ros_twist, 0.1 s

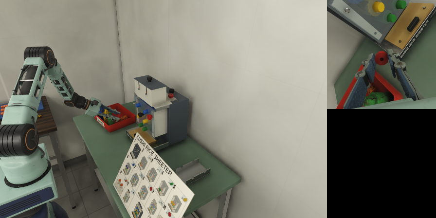R 510 380 165, 82 -20 -54, -48 -76 -44, 29. Base. Camera 137 -758 841, 47 74 -48, 84 -54 0

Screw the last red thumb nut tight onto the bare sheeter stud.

twist: {linear: {x: 0.020, y: -0.028, z: 0.051}, angular: {x: -1.41, y: -0.04, z: 0.90}}
gripper: {position: 0.023}
cmd_vel: {linear: {x: 0.000, y: 0.000}, angular: {z: 0.00}}
